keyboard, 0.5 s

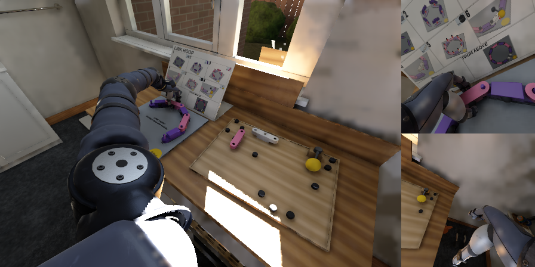R 426 223 90, 0 100 0, 83 0 56, 96, tips 15 -12 123, 21 106 124, 4 106 125, -13 107 122, -28 104 102. L -145 520 791, 3 100 -7, -52 -4 -85, 34, tips 16 -20 124, 24 -69 125, 6 -69 125, -10 -43 56, -22 -42 51. Head 56 43. Camera 1284, 0 68 73, 100 0 0

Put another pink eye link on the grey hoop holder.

L> d4 r27 s3 e2 z22 thumb 0 15 1 index 0 -16 0 middle 0 -16 1 ring 0 1 4 little -1 0 1
